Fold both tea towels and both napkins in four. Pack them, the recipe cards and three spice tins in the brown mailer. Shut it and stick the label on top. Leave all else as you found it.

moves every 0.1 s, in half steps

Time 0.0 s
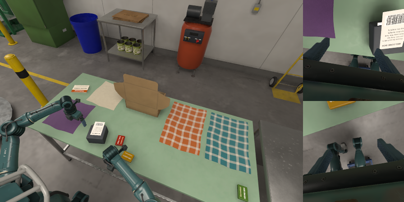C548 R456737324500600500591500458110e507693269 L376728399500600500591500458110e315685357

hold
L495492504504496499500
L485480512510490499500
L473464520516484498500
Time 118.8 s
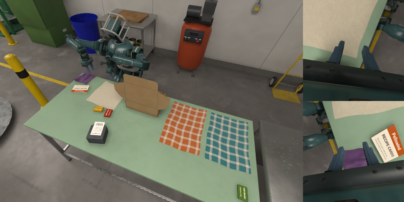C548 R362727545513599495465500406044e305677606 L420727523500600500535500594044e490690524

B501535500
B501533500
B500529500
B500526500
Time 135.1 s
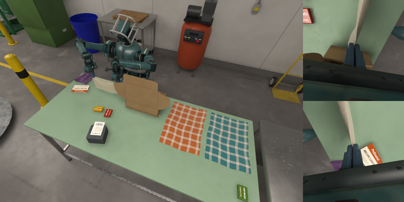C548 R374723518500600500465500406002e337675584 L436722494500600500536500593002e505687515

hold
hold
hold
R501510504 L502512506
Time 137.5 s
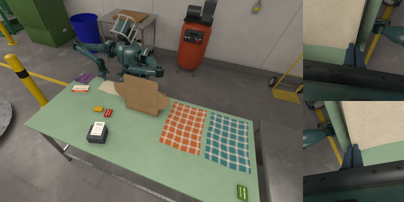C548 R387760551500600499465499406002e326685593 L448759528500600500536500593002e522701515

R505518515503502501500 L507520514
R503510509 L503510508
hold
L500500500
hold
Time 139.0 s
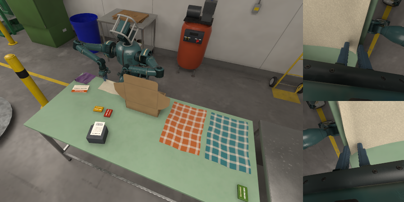C548 R387758553500600500465500406024e326684593 L449757529500600500535500594026e523702516

R498448494497488499500 L498452501501488502500
R498464488499476498500 L496466501501476502500
R498474477499468498500 L494474502499468504500
R501478466501464497500 L491478503500464506500
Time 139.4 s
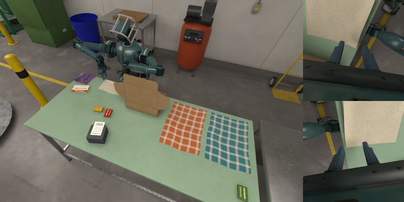C548 R387750550501600500482500402044e326682594 L448750530497600499518501598044e523698516

R502480457501462497500 L487484507500462506500
R502484451499462498500 L484486508500462506500e492482501
R502486446499462498500 L482488509500464506500
R506488445499462498500 L480490509500464506500
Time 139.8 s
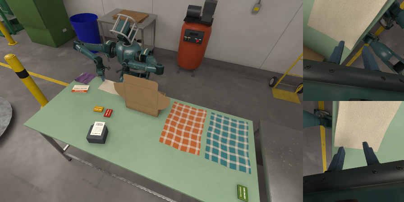C548 R388747539503600501509501400044e329682589 L445747531493600498491501600044e522695516

R508492444499462498500 L478494510500462506500
R509494448499464496500 L478494510500462506500
R512496456499464496500e522502471 L480496509500464506500
R515496463499464498500 L478498510500464506500
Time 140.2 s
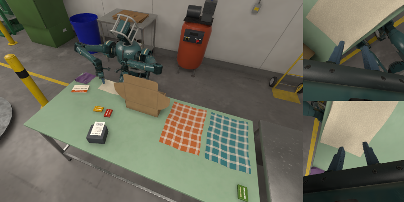C548 R390746529505600502535500406044e333684582 L440746533489599496465500594044e518693516

R517498469499462498500 L478500510498464505500
R519500474499462498500 L477500508497464503500
R521502476499464498500 L477500508495462504500
R524502477500464500500 L475502509496462506500e468478501
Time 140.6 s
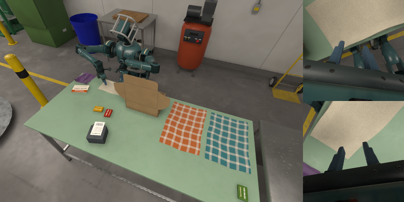C548 R394746524505600504559500419044e338685576 L435746535489599490441501581044e513691515

R524502477500462500500 L474502509496464506500
R526504476500462500500 L474502509497464503500
R527504476500464500500 L472504510497462503500
R528506477502464499500 L470506511496462506500
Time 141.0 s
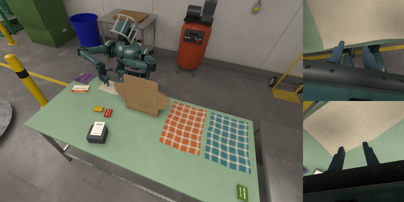C548 R400747519504600506578501438044e344687570 L429747537489598484422501562044e504687515

R529508479501464497500 L468508511496464506500
R531510479499464498500 L468508511497464503500
R529510481500466500500 L470508511497466503500
R528510484500470500500 L472508510495470504500
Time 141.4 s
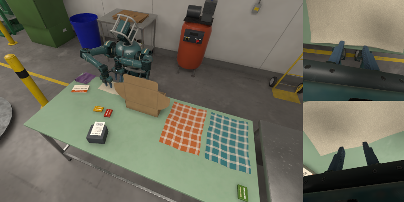C548 R406749515503600508591500459044e350690565 L423748539491597479409501541044e494685515

R523508488500476500500 L477508508497476503500
R516508492499482498500 L486508507499482503500
R509504495 L493504505
hold
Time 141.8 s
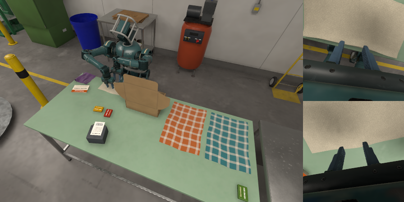C548 R409750513503600508595500469044e354692563 L420749540492597477405500531044e488684516

R500500500500500500500 L499500498500500500500
R500500500 L499500498
R500502500 L500502500
R500508500 L498508501
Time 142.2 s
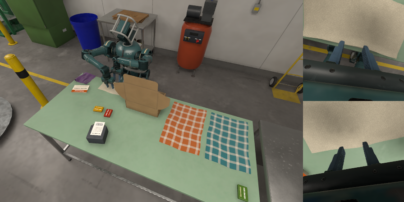C548 R409750513503600508595500469044e354692562 L420750540492597477405500531044e488684516

R500516500 L497516497
R501526497499498503500 L492524496502498499500
R501532496 L492528494
R501536497 L490532495
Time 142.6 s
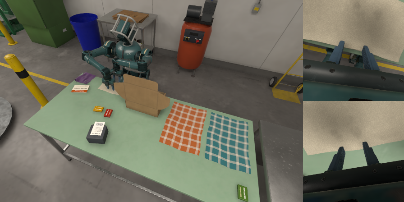C548 R409756513502600508595501470044e354694562 L419755539493597478405500530044e486687515

R499534496498500501500 L492532496502500499500
R501528497498498501500 L493524498e491508499
R501518497 L495516498500498500500
R500510500 L497508499
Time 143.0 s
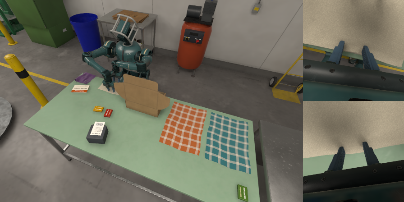C548 R409761512501600507596501471044e354697561 L417759539494597478404500529044e484689515

hold
hold
hold
R500500500 L499502498
R500504500 L499504498
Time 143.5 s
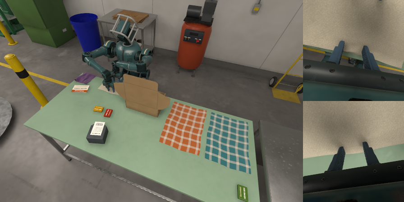C548 R409761513501600507596501471044e354697561 L417760539493597478404500529044e484689514

R500508500 L499506498
R500508500 L500506500
R500508500 L500506500
R500508500 L500506500
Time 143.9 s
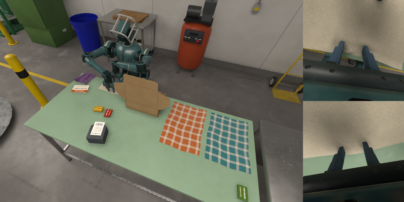C548 R409762513501600507596501471044e354697561 L417761538494597478404500529044e484690514

R501508502
R501510502 L499504498
hold
L499506498
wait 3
R500508500
R500508500502500499500
hold
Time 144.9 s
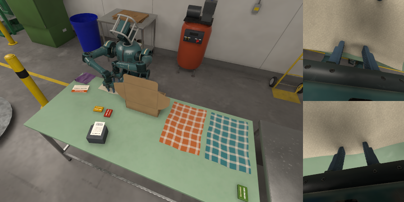C548 R409762513502600506596500471044e354698561 L417761538493597478404500529044e484690514

hold
hold
R501508502500500500492 L499506498502500499492
hold
R500508500
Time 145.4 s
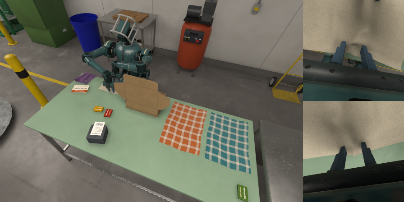C548 R409762513502600506596500471036e354697561 L417761538494597479404500529037e484690514

R500508500502500499500
R500508500502500499495 L502506499500500500494
hold
hold
L501508497500500500500
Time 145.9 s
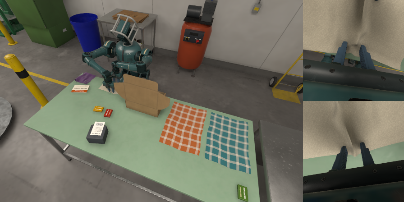C548 R409762513502600506596500471032e354698561 L417761538493597478404500529031e484690514

R500508500500500500493 L501508497500500500494
L502506499
hold
R498510501 L500508500
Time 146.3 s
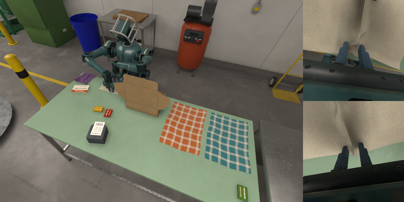C548 R409762513502600506596500471025e354697561 L417761538493597478404500529026e484690514

R498510501502500499493 L500508500500500500493
R500508500
hold
L500506500502500499500
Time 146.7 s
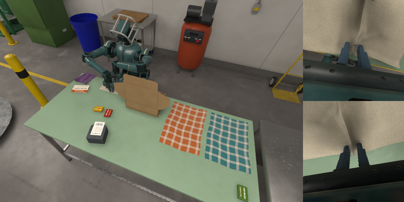C548 R409762513502600506596500471018e354698561 L417761538493597478404500529020e484690514

R500510500500500500495 L500506500502500499493
hold
R498508501 L500508500
hold
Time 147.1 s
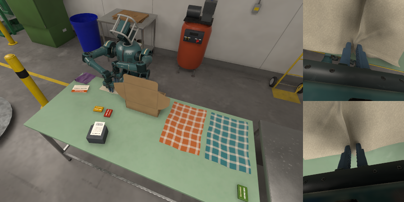C548 R409762513502600506596500471014e354698561 L417761538493597478404500529014e484690514

R498508501502500499494 L500508500500500500494
hold
R500508500502500499497 L500506500502500499497
hold
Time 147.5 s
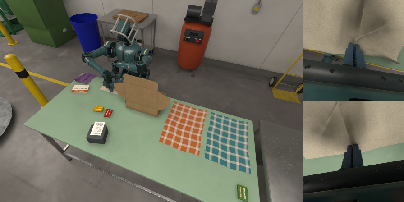C548 R409762513502600506596500471002e354698561 L417761538493597478404500529003e484690514

R500510500500500500497 L501508497500500500497
hold
R500508500
hold
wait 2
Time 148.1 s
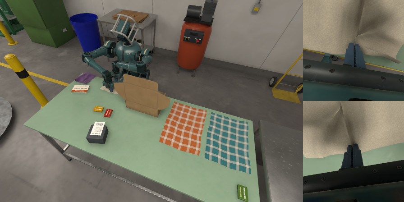C548 R409762513502600506596500471002e354698561 L417761538492597478405499530002e484690514

R500494500 L504494499
R501478502 L504478499
R501456502500502500500 L502456499498502501500
R499440503 L500440500
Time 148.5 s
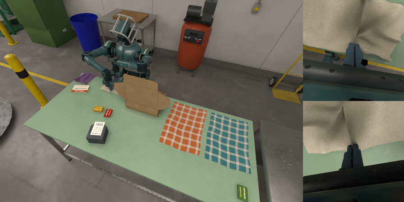C548 R409756513502600506595500470002e354695562 L417755538492597478405499530002e486688515

R498434501500506500500 L502436499497506499500
R496434499502508499500 L501436497499508498500
R495436498502510499500 L502436495500510500500
R492436496500510500500 L502436493500510500500
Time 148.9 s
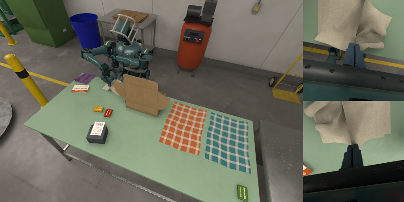C548 R408743513503600506593500464002e354689563 L418741538491597478407500536002e489682516

R490434497500514500500 L503436490500514500500e520472510
R488434496500518500500 L500436489500518500500
R485432495502522499500 L501434485502522499500
R483434493502526499500 L502434482501524497500
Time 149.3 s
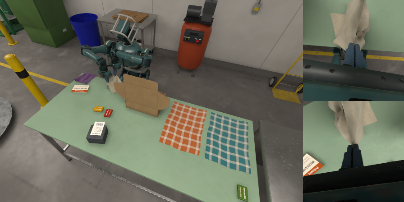C548 R405728512504600506588500452002e355683565 L418727535488597480413500548002e493678518

R480442492502528499500 L503444478501528497500
R478458493502528499500 L502458476502530499500
R478472493503532497500 L501474472502532499500
R476480493501536497500 L500480470499534498500
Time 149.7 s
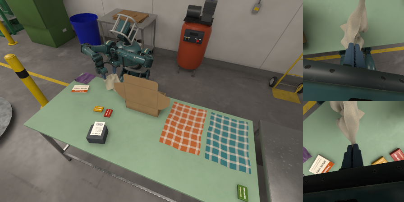C548 R401720510507600507575499434002e355679567 L419719530485598484425500566002e497678518

R476484493501538497500 L499486468499536498500
R476488493502536499500 L499488468502538499500
R476492493504536499500 L499494466502538499500
R478494493503538497500 L498496465499538498500
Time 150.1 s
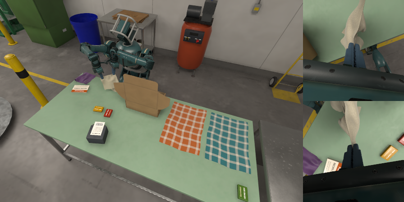C548 R396718509509599506555500416002e353678569 L419717523482598489446500584002e500682516

R478496493501538497500 L496498463499536498500
R478500493499536498500 L494498464501536497500e499510496
R480500492499536498500 L493500462501538497500
R481500494501538497500 L491500461501538497500
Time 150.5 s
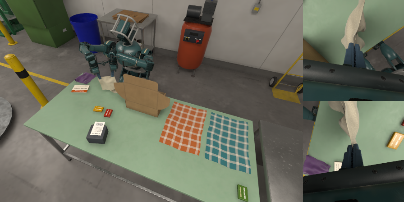C548 R392718507512599503531499405002e350677571 L418717515481598494470500595002e499685515

R481500494501538497500 L490500459499538498500
R483502493499538498500 L488500460499538496500
R485502495500538500500 L487502462499538496500
R486502496502536499500 L485502463499538498500
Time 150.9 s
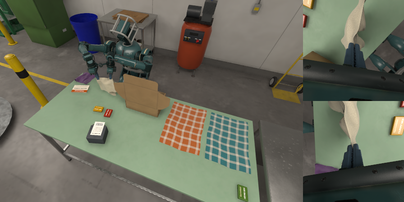C548 R388718506514599500503500400002e348677573 L415717507483599499497500600002e496688514

R488504496501536497500 L485504463499538498500
R488506496499536498500 L484506461499536498500
R490508497499534498500 L486508465499534498500
R491508499499532498500 L487508469499530498500
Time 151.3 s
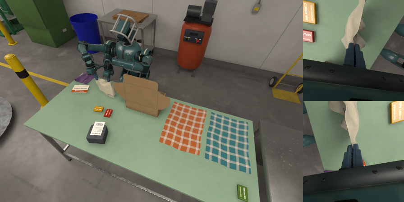C548 R386719505515599496479500402002e346677574 L412718499484599504522500598002e490690513

R495508498499524498500 L489506476500524500500
R496506499500518500500 L491506482500518500500
hold
hold
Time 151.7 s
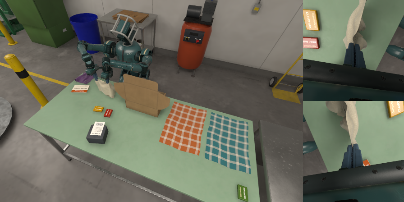C548 R385720505514599495468500405002e345677575 L411719496485599506532500595002e487691514

hold
hold
hold
hold
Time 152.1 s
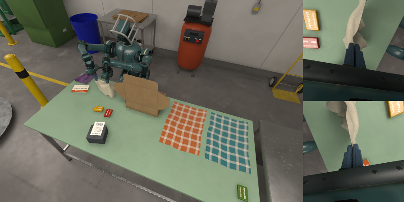C548 R385720505514599495468500405002e345677575 L411719496485599505532500595002e487691514

hold
hold
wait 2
R500514500499502498500 L497514499500504500500
R500528500501504497500 L497528499e506508498
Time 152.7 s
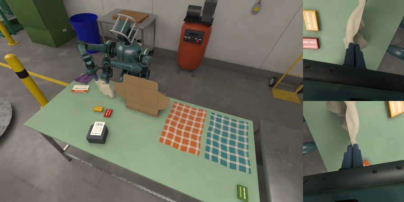C548 R386722505515599494468500405002e344677576 L411721496485599505533500594002e487691513

R501540502502506499500 L497540499499506498500
R504540505500508500500e491506505 L501540502497506499500
R509536518 L505536515
R511530532 L511528530
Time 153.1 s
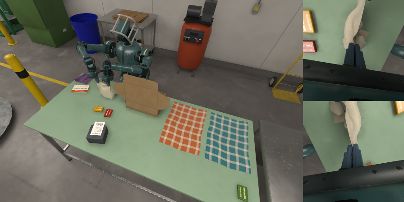C548 R387730508515599494464500407002e342679577 L411729498486599505536501593002e488694512

R516524545 L518524545
R521522554502500499500 L523522553
R521522554 L523522553
R520524550 L522524550
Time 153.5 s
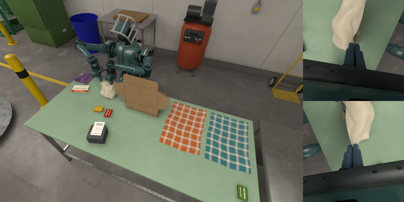C548 R391734518515599494464500407002e337679581 L416734509486599504536501593002e495697511

R518528545 L518528547e523508498
R517530543 L517530543e523508498
R515532542 L516532541e523512498
R514534540 L516534539
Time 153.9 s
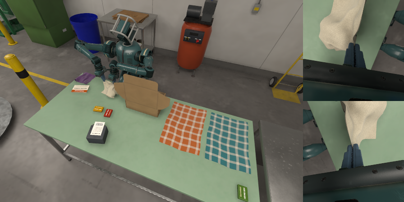C548 R394741527515599494464500407002e334679585 L419740518486599505536501593002e500700511

R514536540 L515536537
R515536537 L515536537
R515536537 L515536537
R515538537 L515538537
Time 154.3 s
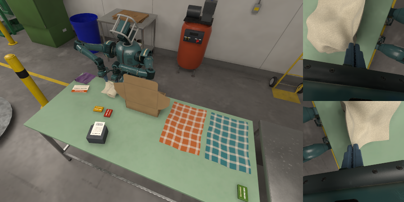C548 R397748535515599494464500407002e332681586 L422747525486599505536501593002e502703511

R513538536 L514538535
R512538534 L514538533
R513536530 L513536530
R512534528 L512534528
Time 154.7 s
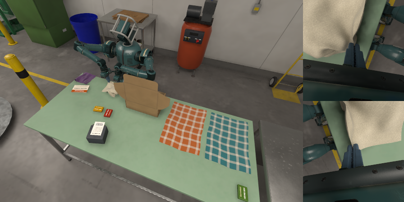C548 R400756542515599494464500407002e331683586 L425755532486599505536501593002e504707511

R508528523e501500497 L510528522
R505518515e504494499 L505518515
R503508508 L503510508
hold
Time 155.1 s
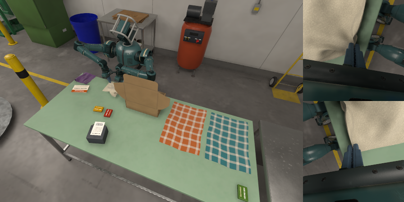C548 R401759544515599494464500407002e331683586 L426759535486599505536501593002e505709511

hold
L500500500501500502500
hold
hold
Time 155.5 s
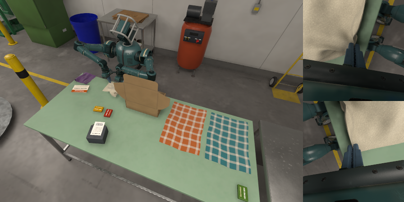C548 R401759544515599494464500407002e331683586 L426759535485599505536501593002e505709511

R501498502500500500518 L500496500500500500518
R501496502 L501494502
hold
R500498500
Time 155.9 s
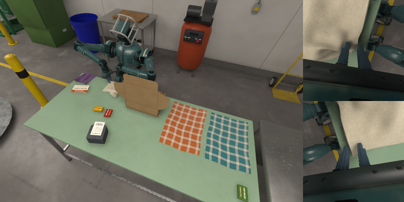C548 R401759545515599494464500407020e331682586 L426758535485599505536501593020e505709511

hold
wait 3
R498480501500500500510 L502480499500502500510
R498458501501500502524 L503458497499500498524
R494438500 L506438494499500496500e503458503
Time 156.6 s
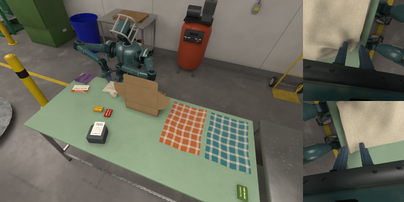C548 R401754545515599494464500407033e331681588 L426754535486599505536501593033e505707511

R490428501502500506500 L509428490499500496500
R482422502505500507500e506464523 L518424485497500492500
R477422500503500509500 L527424480497500491500
R467428497504500511500 L536428470496500489500
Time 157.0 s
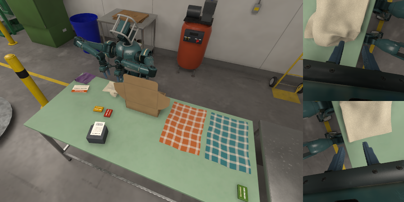C548 R397739545510599496464500407044e332674592 L429738532490599503536500593044e506697512

R463430496504500511500 L542432464496500489500
R456432494506500511500 L551434457496500489500
R454438495506500511500 L554438455494500489500e539454520
R460454495503500509500 L546454463495500491500e538448525
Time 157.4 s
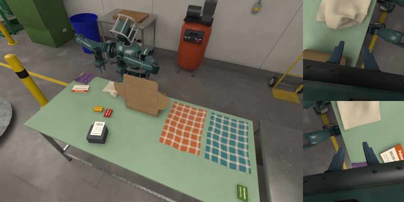C548 R388725544503600500464501407044e332670596 L440725524498600501536500593044e512690515

R471470497 L533470474498500494500e531456523
R485486499501500504500 L516488486e515478512
L506496494
hold
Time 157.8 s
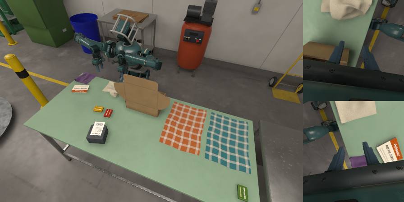C548 R384721543500600501464500407044e332669598 L444721520500600500536500593044e517684518

hold
R492500503500494500492 L488502502499508498492
R485500505500490500500 L475506502499516498500
R475500509499486498500 L460510501500526500500
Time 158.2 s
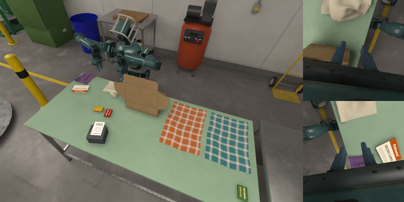C548 R383721544500600501467500405036e331669599 L442721520501600500541500591036e514684517

R472500510500482500500 L454512501500534500500
R470500511500480500500 L452514502500538500500
R470500511500478500500 L452516502500538500500
R469500509500478500500 L451518500500538500500
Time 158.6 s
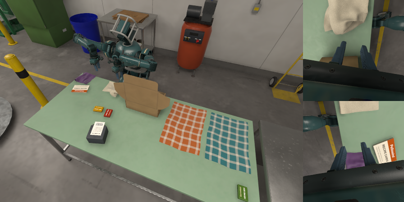C548 R377721546500600500481500402036e327673603 L432724521501600500563500578036e505686515

R469500509500480500500 L453518500500538500500
R471500508500480500500 L453520500500538500500e458508496
R471500508500480500500 L456520501501536502500e461510497
R472500506500480500500 L456522501500536500500e459512498
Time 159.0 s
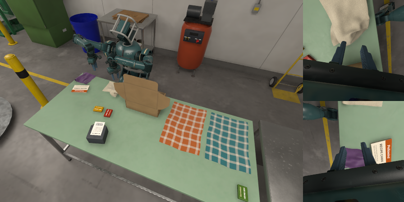C548 R370721548500600500496500400036e324676606 L423728520501600500582500558036e495688514

R472500504500480500500 L455522499500538500500e457514498
R473500503500480500500 L457524498500538500500e460512499
R474500505500478500500 L457524498500536500500
R476500504500476500500 L459526498500536500500
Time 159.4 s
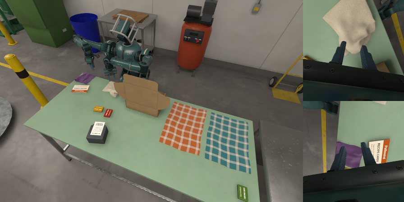C548 R365721548500600501511501401036e322679609 L414733520501600500594499534036e486691514

R473500503498472501500 L456526496500538500500
R473502501498468501500 L454528495501538502500
R472504499500464500500 L451532494501536502500
R471506497500462500500 L451536494500536500500
